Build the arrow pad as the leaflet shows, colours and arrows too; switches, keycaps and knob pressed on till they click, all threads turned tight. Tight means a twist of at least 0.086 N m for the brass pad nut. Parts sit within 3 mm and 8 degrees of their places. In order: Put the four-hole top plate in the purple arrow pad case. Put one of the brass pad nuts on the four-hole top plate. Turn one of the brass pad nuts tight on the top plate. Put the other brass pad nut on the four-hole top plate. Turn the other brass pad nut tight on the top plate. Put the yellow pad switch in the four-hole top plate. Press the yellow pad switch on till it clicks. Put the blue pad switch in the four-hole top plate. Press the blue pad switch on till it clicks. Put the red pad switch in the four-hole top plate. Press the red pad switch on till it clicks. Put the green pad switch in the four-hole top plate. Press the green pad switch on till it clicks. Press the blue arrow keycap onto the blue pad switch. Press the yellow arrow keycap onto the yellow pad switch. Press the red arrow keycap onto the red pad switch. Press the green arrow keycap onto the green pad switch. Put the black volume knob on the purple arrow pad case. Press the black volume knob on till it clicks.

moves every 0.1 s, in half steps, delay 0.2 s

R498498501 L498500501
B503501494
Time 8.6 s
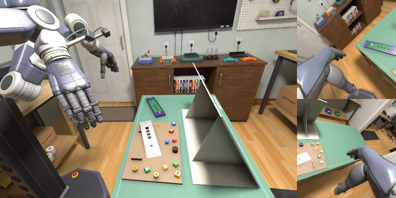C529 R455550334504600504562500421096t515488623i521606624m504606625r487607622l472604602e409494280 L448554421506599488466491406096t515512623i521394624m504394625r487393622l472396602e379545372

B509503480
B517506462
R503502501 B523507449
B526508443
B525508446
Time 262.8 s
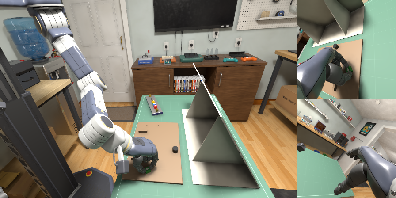C529 R442553277556577468567436462096t515488623i521606624m504606625r487607622l472604602e357486253 L489609330500600500410500456003t515466623i516439624m506456569r490459562l479460556e435556392

L499474506m500500497l500499498e511496505
L499464513500502500500m500500497r500499497l500499498
L501464535t500491498i501508498m500499498l500499498
L506472563500504500500
L508484593500506500500m500499499r500499499
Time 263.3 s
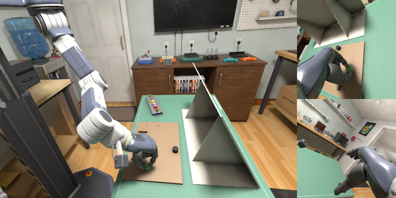C529 R442553277556577469567436462096t515488623i521606624m504606625r487607622l472604602e357486253 L489604331500600500410500457003t516466624i516440624m507456565r490458558l478459552e437556394

L509494616500508500500t501491497i501510497
L509498626500510500500
L509500626500508500500
L510500625500508500500
L510500625502508499500
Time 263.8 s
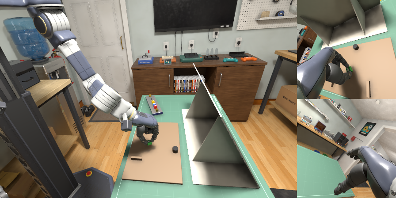C529 R442553277556577469567436462096t515488623i521606624m504606625r487607622l472604602e357486253 L492600357500600500407500462003t515465624i516440625m507455563r490458556l478458551e428566414

L510500625502508499500
L510500625500508500500
L510500625500510500500
L510500625502510499500
L510500625502508499500
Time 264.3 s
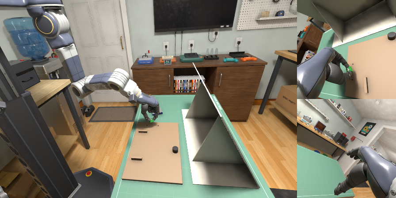C529 R442553277556577468567436462096t515488623i521606624m504606625r487607622l472604602e357486253 L495600391500600499405499470003t515465624i516440625m507455563r490457556l478458551e406572425

L509500623502508499500
L508502614500508500500
L507504598500508500500
L505504569
L501504538502502499500
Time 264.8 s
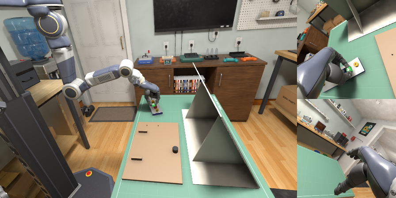C529 R442553277556577468567436462096t515488623i521606624m504606625r487607622l472604602e357486253 L498601424500600499403500478003t515465624i516440625m507455563r490457556l478458551e398573423

L500504514
hold
hold
hold
hold
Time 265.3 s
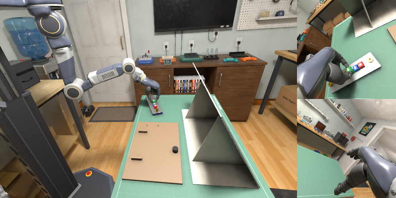C529 R442553277556577468567436462096t515488623i521606624m504606625r487607622l472604602e357486253 L499602434500600500402500480003t515465624i516440625m507455563r490457556l478458551e398573423

hold
hold
L497500499
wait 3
L497502502499498498500t502487496i502513496
L497504502498498497500t502486496
L497506502498498497500i502514495
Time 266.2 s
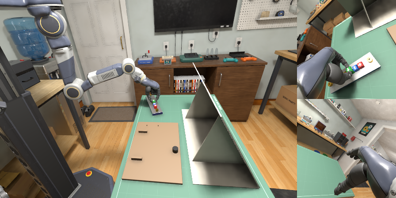C529 R442553277556577468567436462096t515488623i521606624m504606625r487607622l472604602e357486253 L498602433500600500402500480003t515465624i516440625m507455563r490457556l478458551e398573423

L497506502498498497500
L497506502498498497500
L498508501
L498506501
L498504501
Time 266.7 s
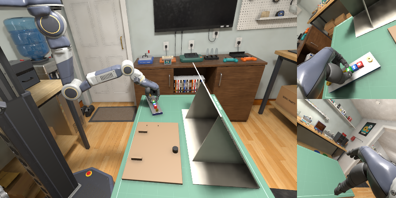C529 R442553277556577468567436462096t515488623i521606624m504606625r487607622l472604602e357486253 L498604433503600498402503478002t515465624i516440625m507455563r490457556l478458551e396573422

hold
hold
hold
L498504501
L498506501
L498512501
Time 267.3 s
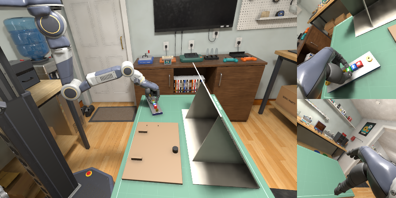C529 R442553277556577468567436462096t515488623i521606624m504606625r487607622l472604602e357486253 L498605433503600498403503478002t515465624i516440625m507455563r490457556l478458551e395573422

L498518501
L498520501
L498520501
L498514501
L498508501
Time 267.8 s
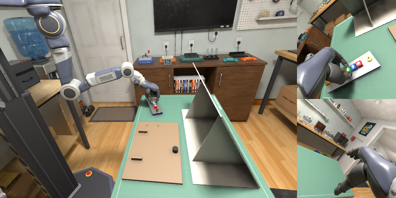C529 R442552277556577468567436462096t515488623i521606624m504606625r487607622l472604602e357486253 L498605433504600498403504478003t515465624i516440625m507455563r490457556l478458551e395573422

L498502501
L497498499
L497496499
hold
hold
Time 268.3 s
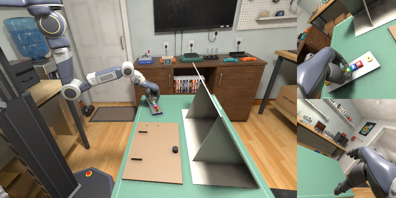C529 R442553277556577469567436462096t515488623i521606624m504606625r487607622l472604602e357486253 L498605433503600498403503478003t515465624i516440625m507455563r490457556l478458551e396573422

Lt502489497i502510497
L498498501t501496499i501504499
Lt500501500i500499500
Lt500502500i500498500
L498498501t500503500i500497500
Lt500504500i500497500
Lt500508500i499495500m500501505r500501502l501502502
Lm500501506r500502506l501503503
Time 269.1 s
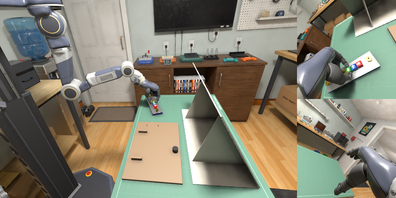C529 R442552277556577468567436462096t515488623i521606624m504606625r487607622l472604602e357486253 L498605433503600498403503478007t515468624i516437625m507455563r490457556l478458551e396573422

Lm500500506r500500505l500502505
Li500499500m500500503r500501503l500501504
L498498501m500500502r500500502
L498496501m499500502r500500502l501500502
L499492498r500500502
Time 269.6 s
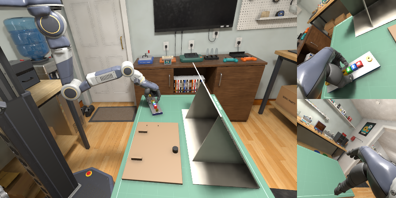C529 R442553277556577468567436462096t515488623i521606624m504606625r487607622l472604602e357486253 L498605433503600498403503478016t515475624i515432625m507456570r490459562l478461556e395573422

L502482489m500500502r500500502l500500502
L506476472m500500502r500500502
L513480439501502502500m500500502r500500502
L519488409m500500502r500501501
L523494389501504502500
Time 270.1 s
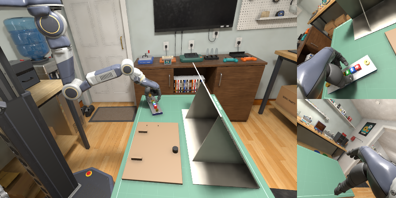C529 R442552278556577468567436462096t515488623i521606624m504606625r487607622l472604602e357486253 L499601429503600498403503478016t515475624i515431625m506457572r490459565l478461559e397573422

L525498378l501500501e555496519
L526498375500504500500
L525498378501504502500
L526498375
L526500375498504501500
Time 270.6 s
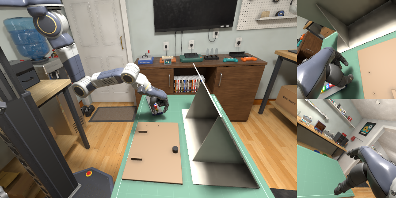C529 R442553277556577468567436462096t515488623i521606624m504606625r487607622l472604602e357486253 L506600397502600500402502481016t515475624i515431625m506457574r490460566l479461560e409572426

L526500375498504501500
L525498378500504500500
L523500389500504500500
L518502404498504501500
L512504435
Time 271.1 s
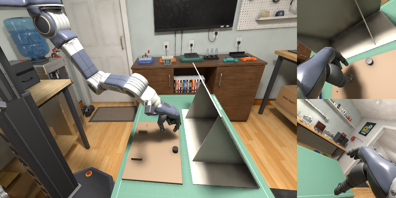C529 R442553277556577468567436462096t515488623i521606624m504606625r487607622l472604602e357486253 L514600363500600500401500485016t515475624i515431625m506457574r490460566l479461560e433565418

L507504467
L502502489
hold
hold
hold
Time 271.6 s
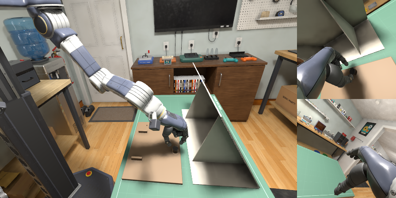C529 R442553277556577468567436462096t515488623i521606624m504606625r487607622l472604602e357486253 L516601350500600500401500486016t515475624i515431625m506457574r490460566l479461560e441558409

hold
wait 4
L499508503
L499518503
L498526504
L498530504
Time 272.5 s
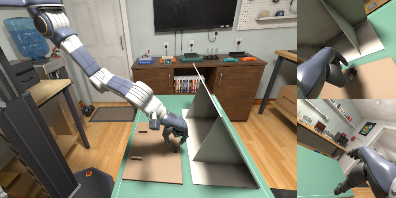C529 R442553277556577468567436462096t515488623i521606624m504606625r487607622l472604602e357486253 L516602350500600500401500486016t515475624i515431625m506457574r490460566l479461560e441558409

L498524501
L498516501
L498506501500502500500
hold
hold
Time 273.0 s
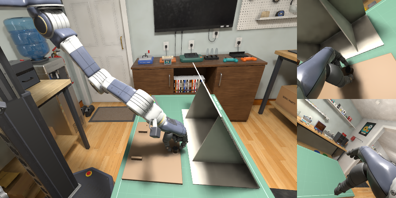C529 R442553277556577468567436462096t515488623i521606624m504606625r487607622l472604602e357486253 L516609350500600500401500486016t515475624i515431625m506457574r490460566l479461560e440559408

Lt500496500i500503500
Lt500490500i500510500
Lt500496499i500503499l500500499
Lt500499500i500502500l500499500
Lt500498499i500504499
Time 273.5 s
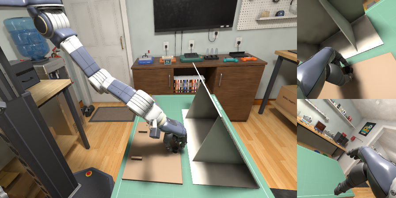C529 R442553277556577468567436462096t515488623i521606624m504606625r487607622l472604602e357486253 L516609350500600500401500487009t515470625i515436626m506457574r490460566l479461560e440559409

Lt501493498i501508498m500500498r500499498l500500498
Lt501488497i502512497m500500497r500500497l500500497
Lm500500497r500500497
Lm500500497r500500497l501499497
Lm500500497r500500497
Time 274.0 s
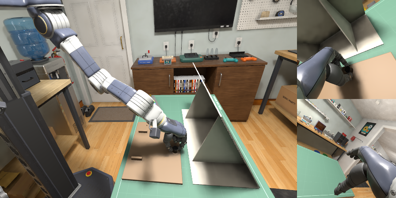C529 R442553277556577468567436462096t515488623i521606624m504606625r487607622l472604602e357486253 L516609350500600500401500487007t515469624i516438625m506456572r490460563l479461557e440559409

L499498503m500500497r500500497l501499498
L499494503m500500497r500500497l500500498
L499486503
L497474507500502500500m500500497r500499497l500500498
L495464515500508500500
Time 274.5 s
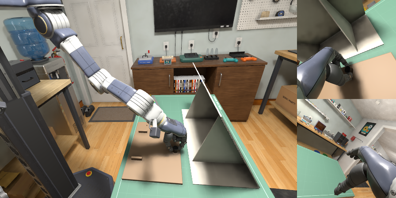C529 R442553277556577468567436462096t515488623i521606624m504606625r487607622l472604602e357486253 L516608350500600500401500487007t515469624i516438625m507456567r491460559l479460554e440559409

L492468539500524500500m500500497l500499498e488514544
L485476565500542500500m500499498r499499499
L481486587500558500500
L479494600500568500500
L477498604500572500500t501490497r500498499l500499500
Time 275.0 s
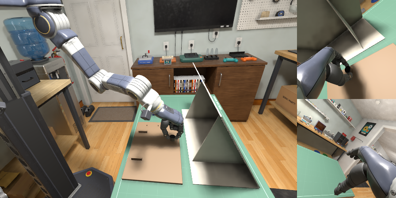C529 R442553277556577469567436462096t515488623i521606624m504606625r487607622l472604602e357486253 L514601360500600500401500510008t515469624i516438625m507456563r490459556l478459551e436563418

L477500604500572500500
L478500605500572500500
L478500608500576500500
L477500614501580502500
L476498619501582502500
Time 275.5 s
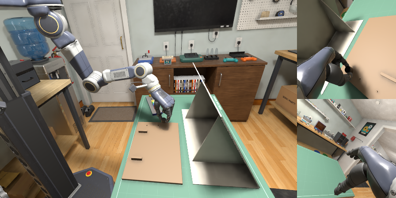C529 R442553277556577468567436462096t515488623i521606624m504606625r487607622l472604602e357486253 L508601388500600500428500570008t515469624i516438625m507455563r490457556l478458551e421568432

L474500620501582502500
L474500620501584502500
L474500620501584502500
L474498620502584503500e556442564
L474498617502580503500
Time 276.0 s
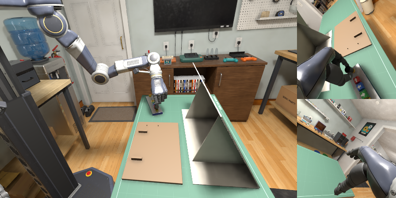C529 R442552278556577468567436462096t515488623i521606624m504606625r487607622l472604602e357486253 L502601420501600500497500600008t515469624i516438625m507455563r490457556l478458551e428563445

L478500608502572503500
L481502587502560503500
L485504558502540503500
L491502530501522502500
L495500511
